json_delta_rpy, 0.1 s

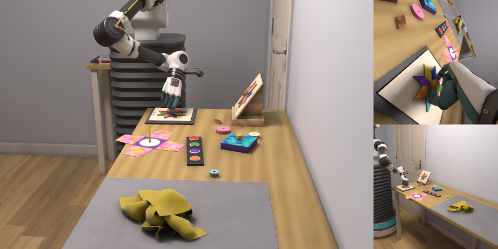R 113 -470 17, -27 -3 -96, 9 -100 0, 12, tips 18 28 107, 18 64 108, 7 45 64, -10 42 57, -22 41 52. Base. Camera 257 -2175 568, -4 94 -33, 100 4 -1

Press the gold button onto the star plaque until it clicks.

{"arm": {"position": {"x": -0.1, "y": 0.3, "z": -0.6}, "grip": 0.09}}
